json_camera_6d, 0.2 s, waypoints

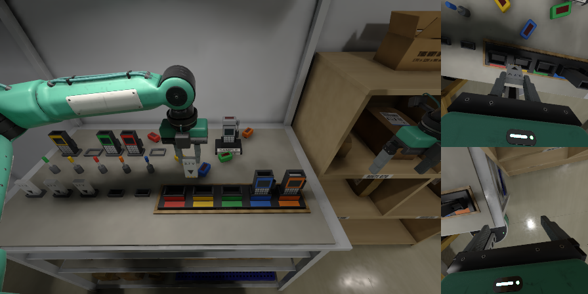R 458 56 459, 0 74 68, 100 -1 0, 110. L -88 32 506, -1 74 67, 100 -1 2, 37. Base. Camera 570, 0 -74 -68
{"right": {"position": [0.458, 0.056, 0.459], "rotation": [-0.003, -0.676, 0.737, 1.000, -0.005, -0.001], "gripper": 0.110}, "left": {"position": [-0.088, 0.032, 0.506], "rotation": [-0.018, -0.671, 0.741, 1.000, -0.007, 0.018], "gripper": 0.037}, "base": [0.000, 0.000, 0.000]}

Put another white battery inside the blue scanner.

{"right": {"position": [0.458, 0.056, 0.459], "rotation": [-0.003, -0.676, 0.737, 1.000, -0.006, -0.001], "gripper": 0.110}, "left": {"position": [-0.035, 0.023, 0.495], "rotation": [-0.022, -0.676, 0.737, 1.000, -0.015, 0.016], "gripper": 0.001}, "base": [0.000, 0.000, 0.000]}
